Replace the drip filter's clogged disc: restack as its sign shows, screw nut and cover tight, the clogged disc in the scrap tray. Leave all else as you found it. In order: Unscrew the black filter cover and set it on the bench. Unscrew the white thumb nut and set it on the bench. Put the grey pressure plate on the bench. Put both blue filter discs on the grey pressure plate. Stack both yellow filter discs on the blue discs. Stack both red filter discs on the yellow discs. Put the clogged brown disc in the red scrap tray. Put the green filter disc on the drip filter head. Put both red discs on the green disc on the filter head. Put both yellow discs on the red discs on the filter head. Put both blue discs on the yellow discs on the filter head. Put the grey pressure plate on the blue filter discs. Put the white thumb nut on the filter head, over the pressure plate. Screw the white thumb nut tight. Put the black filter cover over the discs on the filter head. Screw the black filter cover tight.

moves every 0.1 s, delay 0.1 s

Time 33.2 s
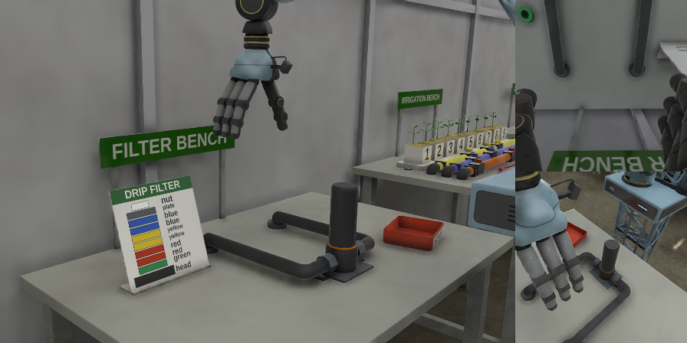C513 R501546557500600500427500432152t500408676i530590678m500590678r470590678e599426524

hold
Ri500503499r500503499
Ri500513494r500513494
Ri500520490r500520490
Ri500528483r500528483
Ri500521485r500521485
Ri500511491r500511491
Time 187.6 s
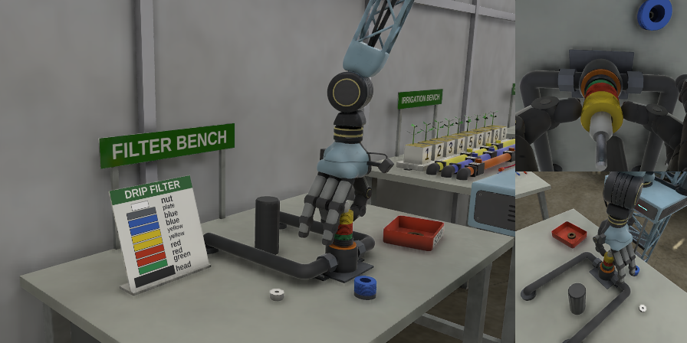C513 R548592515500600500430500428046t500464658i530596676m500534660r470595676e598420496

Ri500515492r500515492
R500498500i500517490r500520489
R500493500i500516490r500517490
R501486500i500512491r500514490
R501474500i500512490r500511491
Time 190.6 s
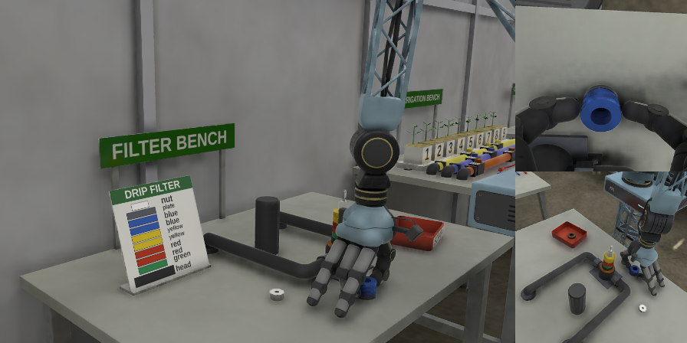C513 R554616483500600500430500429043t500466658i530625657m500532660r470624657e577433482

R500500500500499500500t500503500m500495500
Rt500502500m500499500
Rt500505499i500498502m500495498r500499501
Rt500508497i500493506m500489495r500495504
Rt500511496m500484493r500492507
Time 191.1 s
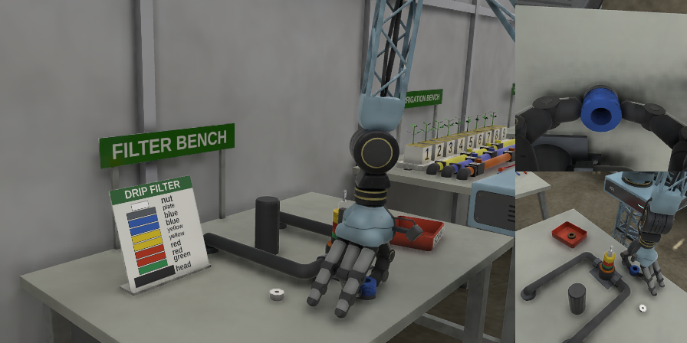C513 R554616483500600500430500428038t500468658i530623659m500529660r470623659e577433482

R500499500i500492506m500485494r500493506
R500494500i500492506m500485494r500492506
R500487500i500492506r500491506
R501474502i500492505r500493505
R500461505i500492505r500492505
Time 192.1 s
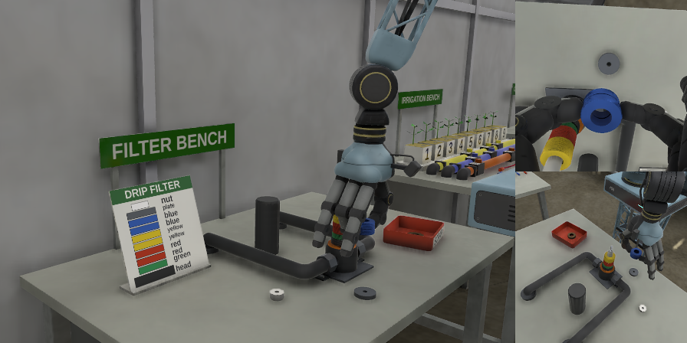C513 R552580494500600500431500428036t500469658i530600675m500529659r470600674e611414486

R492454536r500495502
R492463539
R492473539
R493490533
R495506524
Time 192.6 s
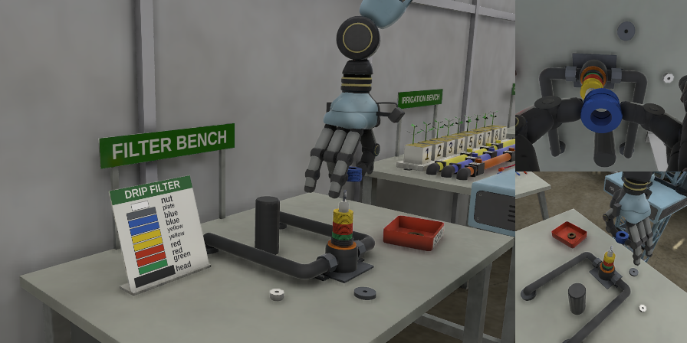C513 R549566511500600499430499428036t500469658i530600675m500529659r470595676e623410490

R497515514
R499515506
R500509501
R500503500
hold
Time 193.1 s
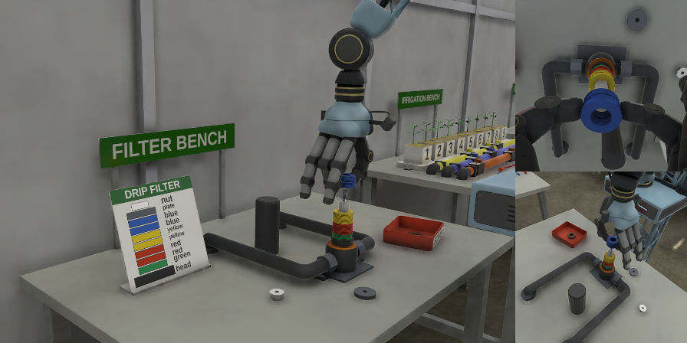C513 R548571515500600500430500428036t500469658i530600675m500529659r470595676e617412492

hold
R500505500
R500510500
R500518500
R500523500
R500524500
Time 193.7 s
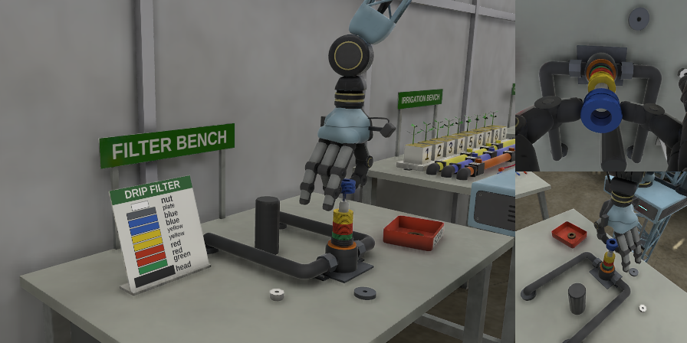C513 R548577515500600500430500428036t500469658i530600675m500529659r470595676e610414493

R500522500
R501516500
R500510500
hold
hold
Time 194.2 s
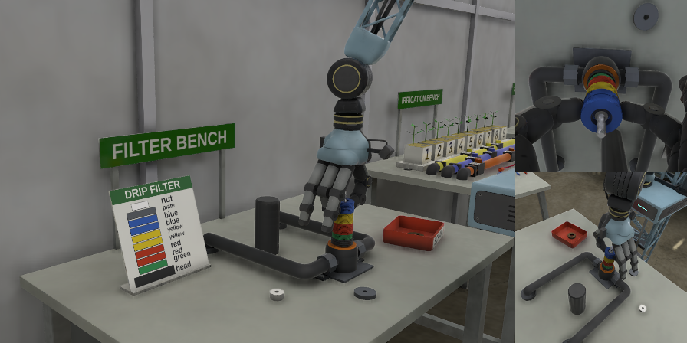C513 R548586515500600500430500428036t500470657i530600675m500529659r470595676e604417495

Rt500507498m500489497r500499500
R500502500500499500500t500502499m500496499r500499500
Rt500499500m500499500r500501500
R500502500500501500500m500500501r500501500
Rt500499500m500501500
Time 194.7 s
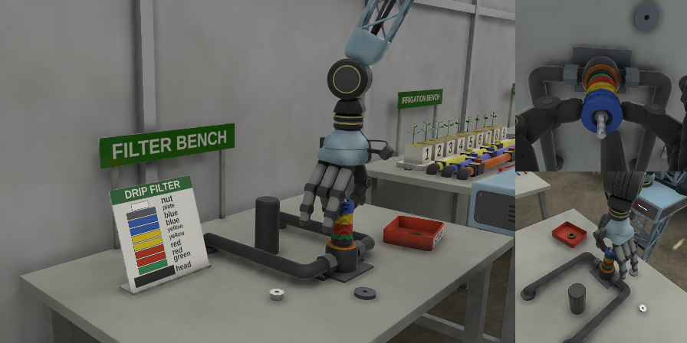C513 R548586515500600500431500428038t500468657i530600675m500530659r470596676e604417495

Rt500499500
Rt500497501m500503500
Rt500495502m500504501
Rm500504502
Ri500509494m500502501r500511494
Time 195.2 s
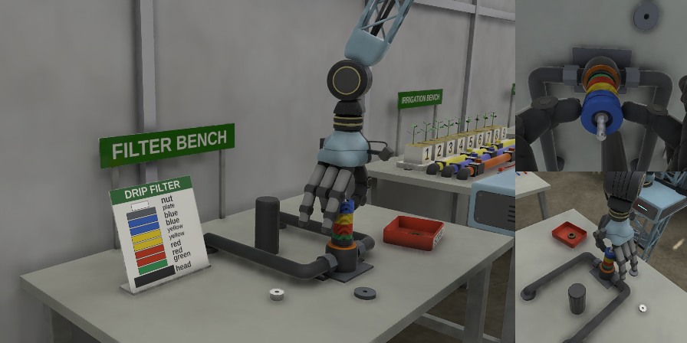C513 R548586515500600500430500428046t500465658i530600675m500534660r470596676e603417495

R500498500t500501500i500525482m500499500r500529481
R500492500t500501500i500523484m500497499r500526483
R500485500t500504499i500510492m500492497r500512492
R501473500t500499500i500505495m500499499r500506495
R501463499t500503498i500499500m500495498r500499500
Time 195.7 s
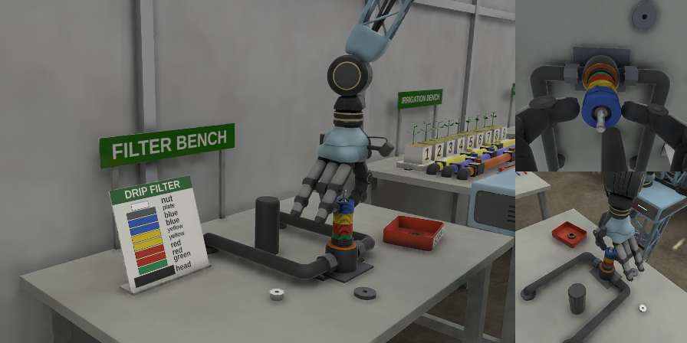C513 R548582515500600500430500428042t500465658i530620660m500530659r470621660e610414494

R501465496t500500499i500504497m500503502r500503497
R502475491t500500501
R504492479t500499501
R507507466
R508524458m500501500
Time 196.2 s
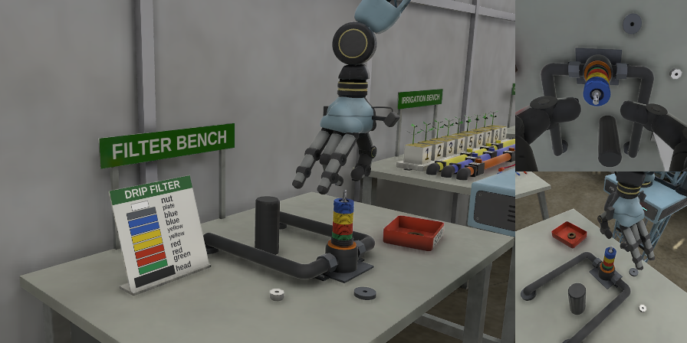C513 R550570508500600500430500428044t500465658i530625657m500532660r470624657e620411489

R508536457e474507486
R508544461
R507549465
R506552473
R504553480
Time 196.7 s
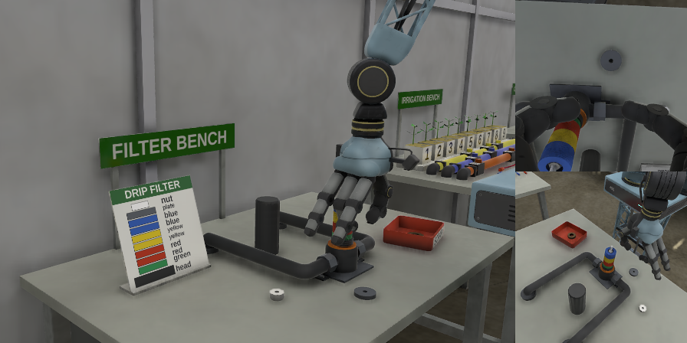C513 R554591488501600501430501428045t500465658i530625657m500533661r470624657e600419482

R503552487
R502548494
R501536498
R500523500
R500510500
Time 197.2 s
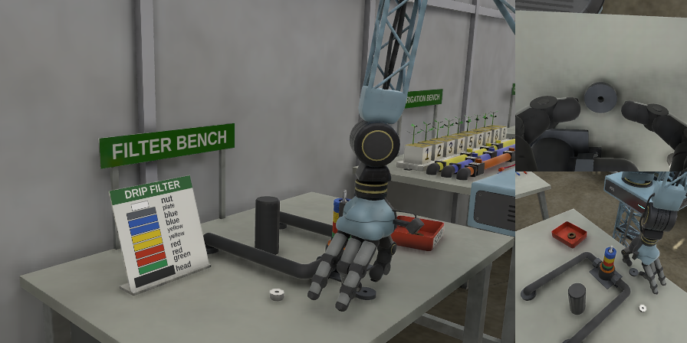C513 R555615483501600500430501428045t500465658i530625657m500533661r470624657e577433482

hold
hold
hold
hold
R500500501t500501500m500496500
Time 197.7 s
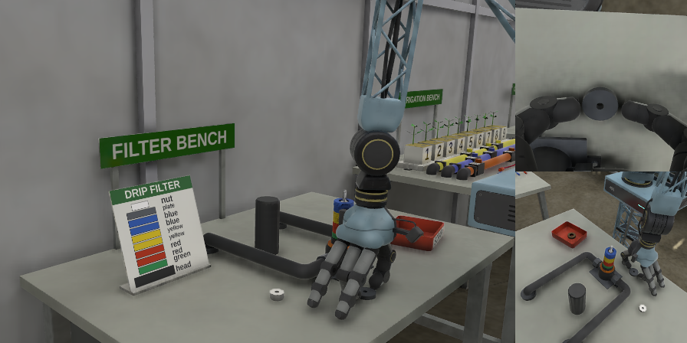C513 R555616483500600500430500428045t500465658i530625657m500533661r470624657e576433482

R501500501500501501500t500504500m500493500
Rt500507500m500490500
R501500500500499500500m500494500
Rt500505500m500495500
Rt500503498i500498502m500494497r500498502
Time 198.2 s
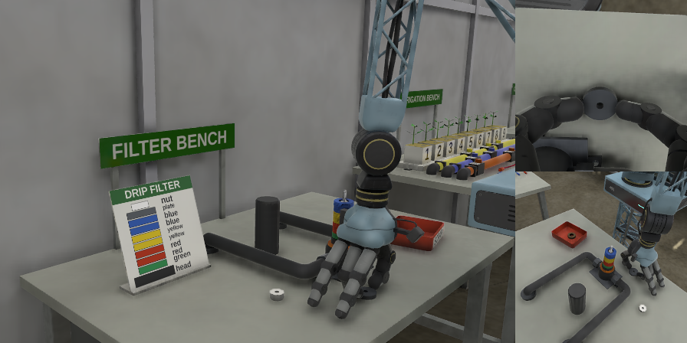C513 R555616483500600500430500428034t500469659i530625657m500527661r470624657e576433482

R500501500t500506496i500493506m500488494r500495505
Rt500509495i500493506m500483492r500493506
Ri500492506r500492506
Rt500511495i500492506r500492506
R500499500i500492506r500492506
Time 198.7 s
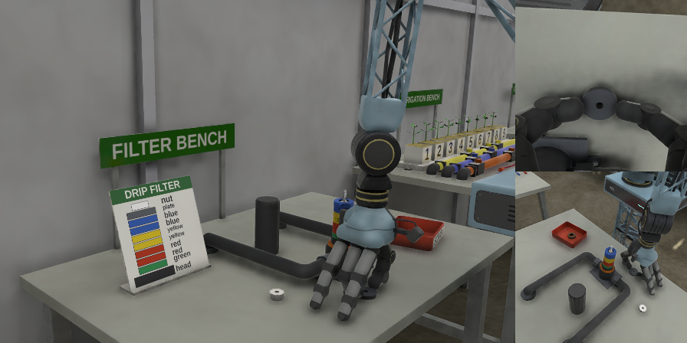C513 R555616483500600500430500428034t500469658i530614666m500526660r470614665e576433482

R500494500i500492505r500492505
R500486501i500492505r500492505
R500472503i500492505r500492505
R499459505i500492505r500492505
R499450510i500493504r500492504
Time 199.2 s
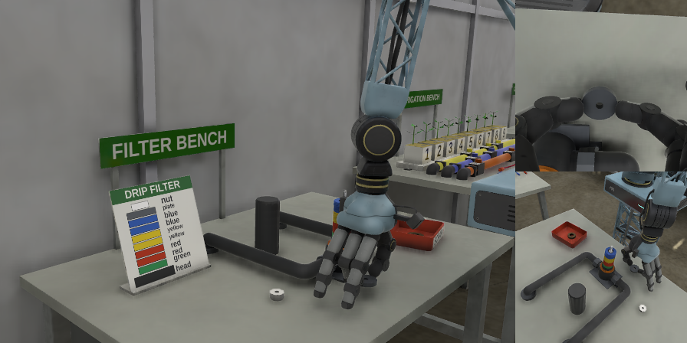C513 R554602484499600500430500428034t500469658i530602673m500526660r470602673e588425483

R497447516e555470503
R495447521
R495448525i500498500r500496501
R494450531
R493452535i500498501r500498501
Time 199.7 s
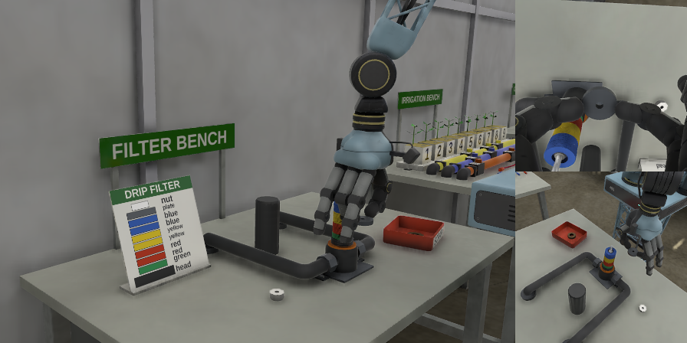C513 R552575497499600500431499428034t500469658i530597675m500526660r470594676e616412487

R492461538i500497501
R492471539
R493488533
R495504525
R496514515
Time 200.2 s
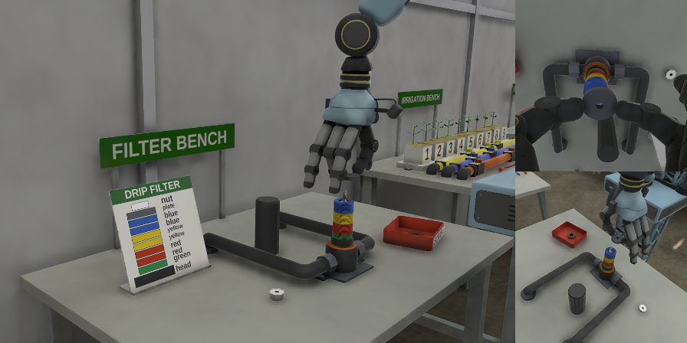C513 R548567514500600499430499428034t500469658i530594676m500526660r470595676e623410491

R498515506
R500509501
R501504500
hold
hold
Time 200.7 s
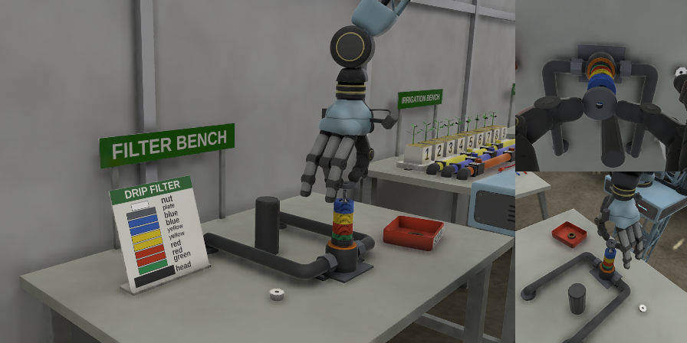C513 R548570515500600500430500428034t500469658i530594676m500526660r470595676e618411492

R499504500
R498509499
R498514499
R500517500
R501514500
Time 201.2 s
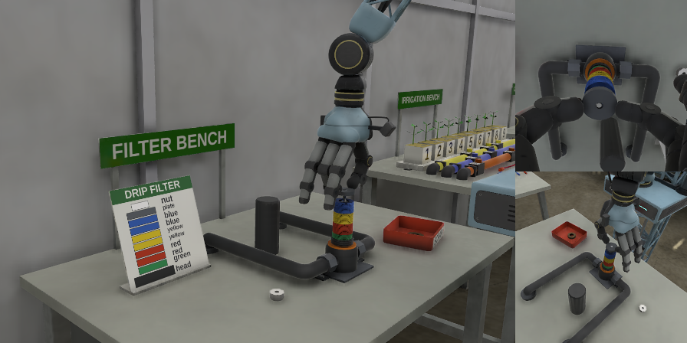C513 R548576514500600500430500428034t500469658i530594676m500526660r470595676e613413493

R500509500
R500504500
hold
R500502500
hold
Rt500508496m500487495
Rt500503499m500495499
R500502500500499500500t500499500m500500501
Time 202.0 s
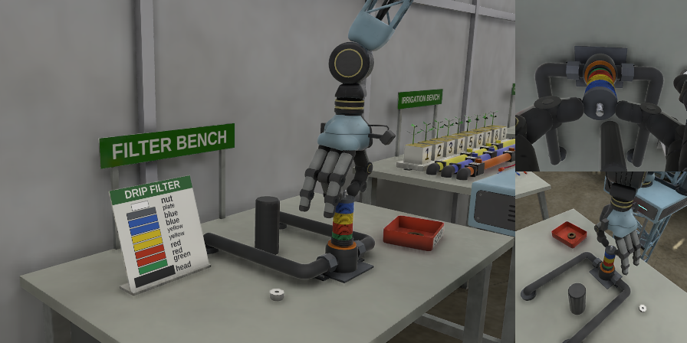C513 R548578514500600500430500428034t500469658i530594676m500526660r470595676e611414493

Rm500501500
R500502500500501500500t500499500
Rt500498500m500502500
Rt500496500m500504500
Rt500494500i500510495m500508500r500510495
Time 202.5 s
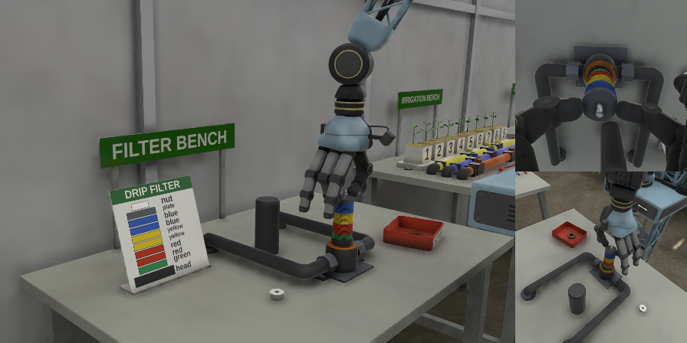C513 R548578514500600500430500429038t500467658i530594676m500528660r470595676e611414493

Rt500496500i500520489m500506500r500517491
Rt500499500i500520489m500503500r500517490
R500498500i500521485m500497500r500521485
R500492500t500504500m500495500
R500486500500499500500t500504500m500495500
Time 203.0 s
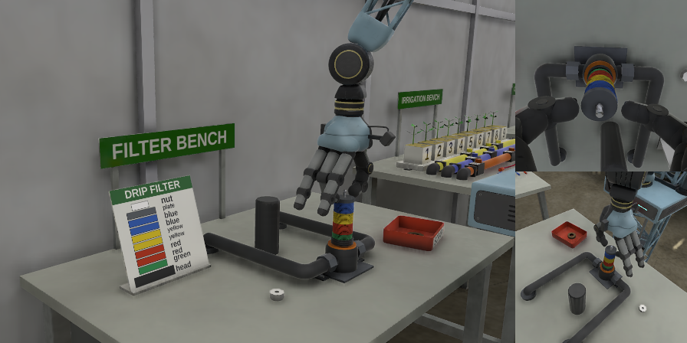C513 R548577514500600500430500428043t500464658i530621660m500531660r470621660e612414493

R499479498500494500500m500495500
R495477495500487500500t500504500
R485484485500478499500t500501500m500499500e505498493
R475495475500470499500t500504499i500499502m500496498r500499501
R464507466500465500500t500501500i500501500m500499500r500501499
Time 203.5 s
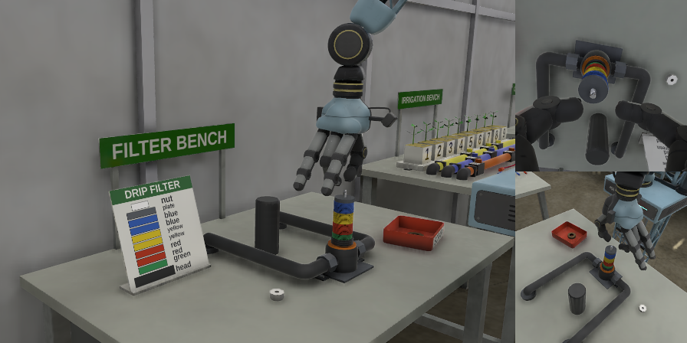C513 R544569510500600500450500413035t500468658i530624657m500526660r470624657e616412491

R461517463500463500500t500501500
R461526462500463500500t500504499i500497502m500495499r500498502
R462532463500465500500t500501500i500499500m500501500r500501500
R466537466500466501500t500502500i500502498
R469541469499466501500m500503501
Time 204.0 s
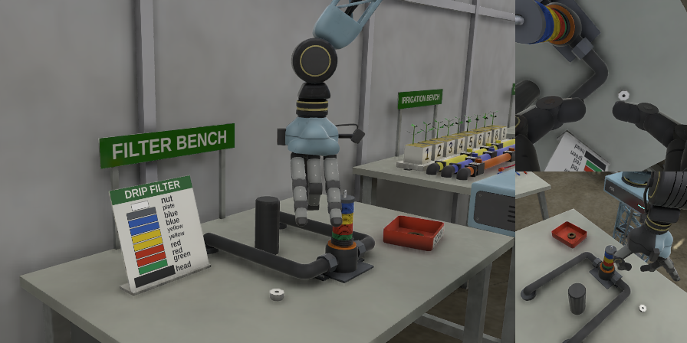C513 R522583489501600501521500402030t500471658i530620661m500524659r470625657e593422490

R474547473499466501500i500505496e452531501
R478552479500466501500i500505496
R486552486500470501500i500503497
R493548494499476501500i500501499
R498536499499486501500
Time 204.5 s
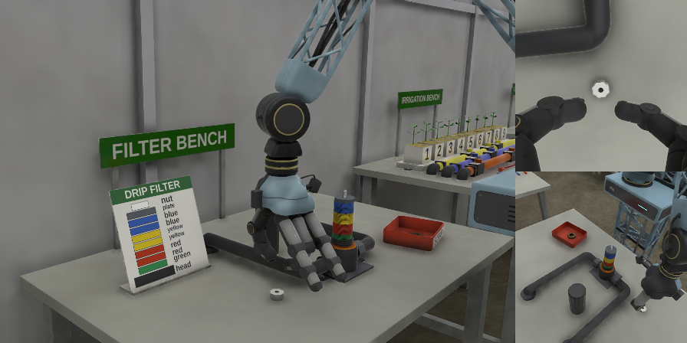C513 R512609479501600500571499430030t500472658i530623658m500525660r470624658e569440492

R500522500i500503498
R501509500
Ri500501499
R500500501500500501500
hold
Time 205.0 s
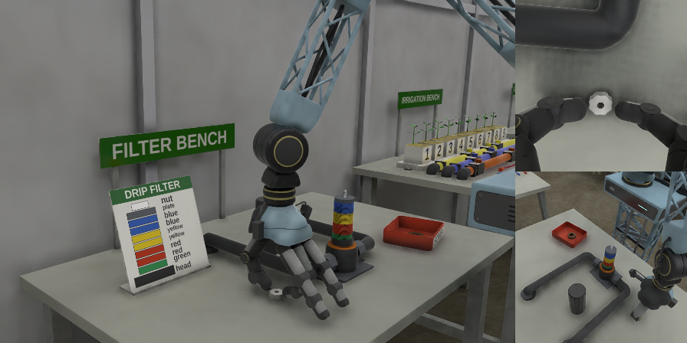C513 R512615479500600500574500433030t500472658i530625657m500525660r470624658e565444492

hold
Rt500502500m500498500
R501501500t500505500m500495500
Rt500509500m500492500
Rt500511500m500490500
Rt500500499i500499501m500498499r500500499
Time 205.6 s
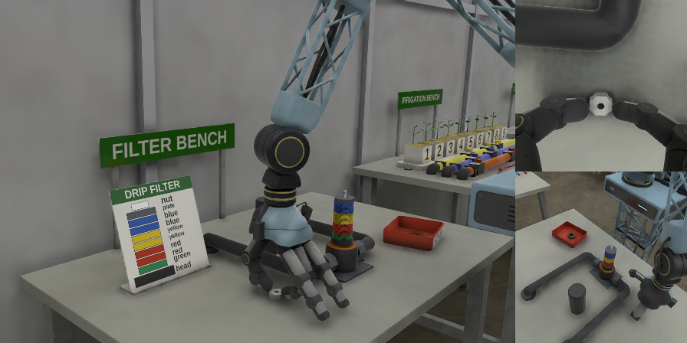C513 R512615479500600500574500433019t500478658i530625657m500520661r470624658e565444492

Rt500501498i500496503m500494497r500498502
Rt500504496i500493506m500490494r500495504
Rt500506496i500493506m500489494r500493506
Rt500508496i500492506m500488494r500491507
Ri500492506r500492506
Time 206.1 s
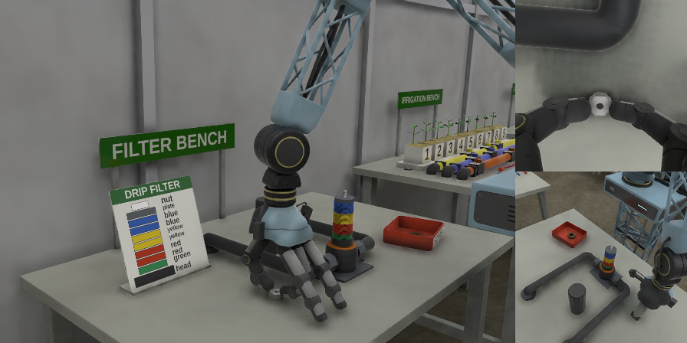C513 R512615479500600500574500433018t500477658i530617664m500519659r470615665e565444492

R500498500i500492506r500493505
R500493500i500492505m500488495r500495503
R501485501500498500500i500492505r500495503
R504470504500495500500
R507457507500492500500i500494503r500495503e531473510
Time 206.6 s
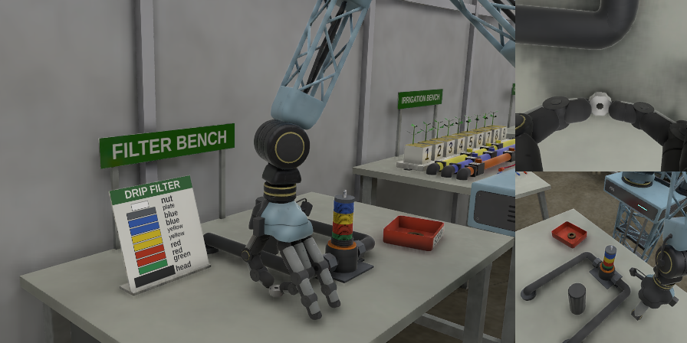C513 R512609479500600500576500436018t500477658i530605672m500519660r470607671e570439494

R514450513500490500500e540468513
R520449519500489500500i500495502r500496502e546467516
R525451525500489499500i500495502r500497501e549468517
R529454529500489499500e551471515
R533459532500489499500i500496502r500496502e552474512
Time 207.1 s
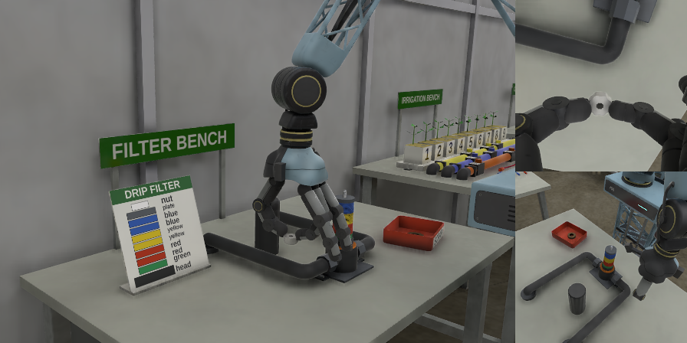C513 R523582490499600500588501452018t500477658i530597675m500518660r470601674e595422501

R536464534500488499500r500495502e552477509
R538469536500488499500e550480505
R537474536500488499500e545483501
R528484527500491499500r500498501e531489499
R517494517500494499500
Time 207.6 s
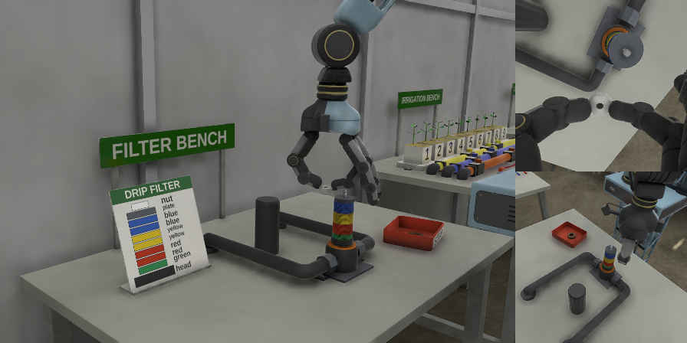C513 R542567507499600500596501471018t500477658i530594676m500518660r470595676e619412503

R511499512500496499500
R510499511500496499500
R512498511500496500500
R510501510500496500500e508499509
R508506508500496499500e504502517
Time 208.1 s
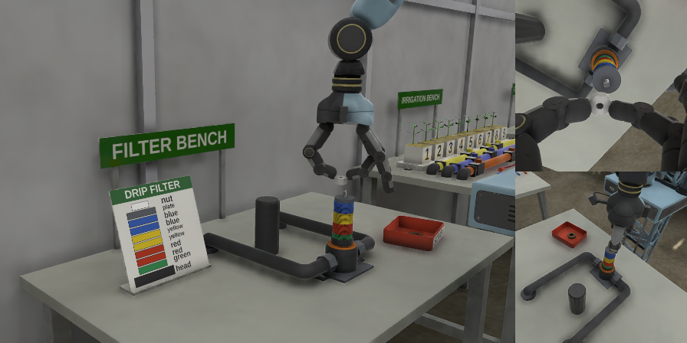C513 R547567513500600500598500478018t500477658i530594677m500518660r470594677e624411505

R506508506500496499500e500503518
R502505502e500502510
Re500500503
R500500500
hold
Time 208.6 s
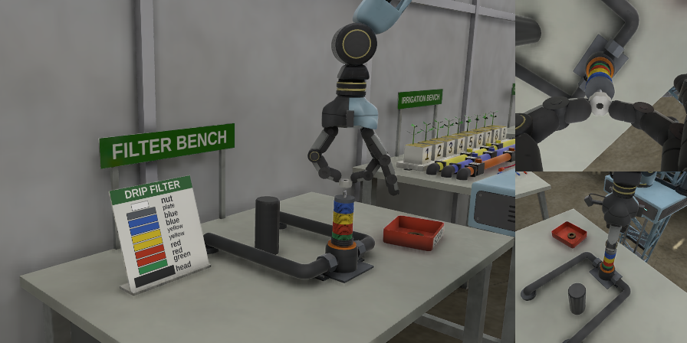C513 R549569515500600500598500483018t500477658i530594677m500518660r470594677e624412509

R500502500
R500505500
R500508500e496503509
R500508500500500501500e496503511
R500506501e497502509
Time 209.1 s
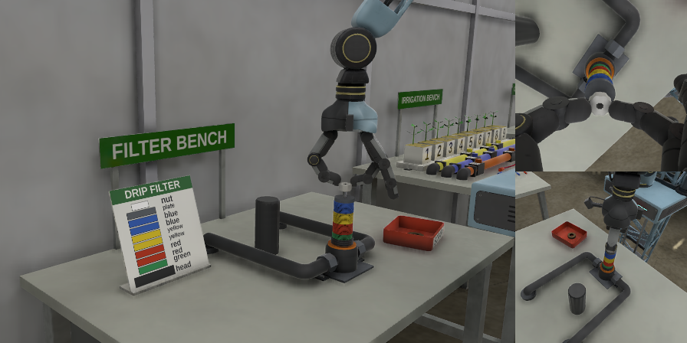C513 R548572515500600500598500483018t500477658i530594677m500518660r470594677e622413512

R500503500
hold
hold
R500502500500512500500t500510494i500501499m500486493r500502499
R500502500500525500500t500516492i500503499m500478488r500503499
R500502500500536500500t500517490i500502499m500475485r500502499
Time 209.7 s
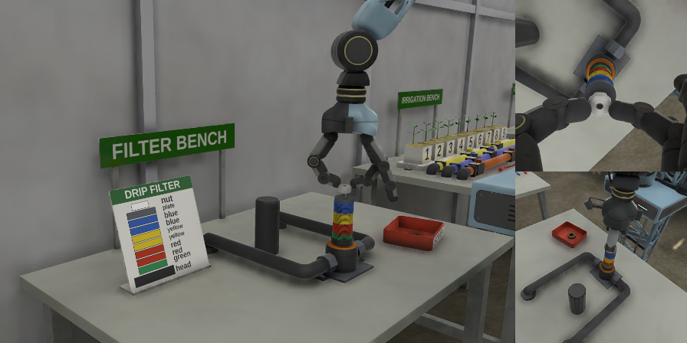C513 R548572515500600500596500471018t500477658i530595676m500518660r470595676e622413512

R500502500500543500500t500518490i500500499r500499500
R500502499500546500500i500498501
R500502500499547500500m500475486
R500502500499547500500
R500502500500546500500
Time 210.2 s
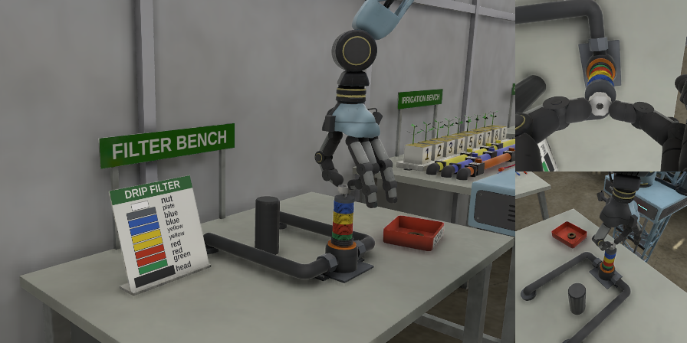C513 R548572514500600500546500411018t500477658i530595676m500519660r470595676e621412507

R500502500500545500500
R500502500499545500500t500516491m500476487
R500502500499546500500
R500502500500546500500m500477487
R500503500500545500500
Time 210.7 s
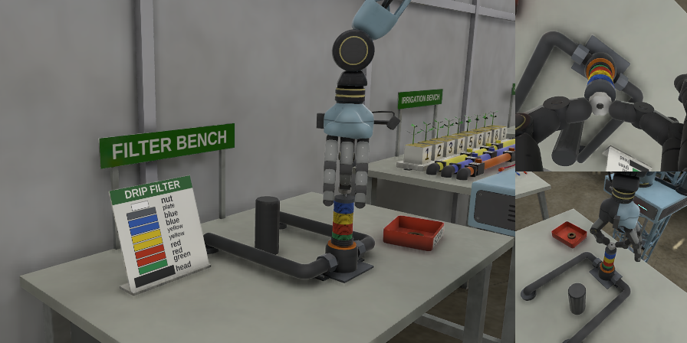C513 R548572514500600500465500407018t500477658i530595676m500519660r470595676e619412502

R500502500500545500500t500515491m500478488
R500502501500545500500
R500503501500545500500
R500503501500545501500
R500502501500545501500
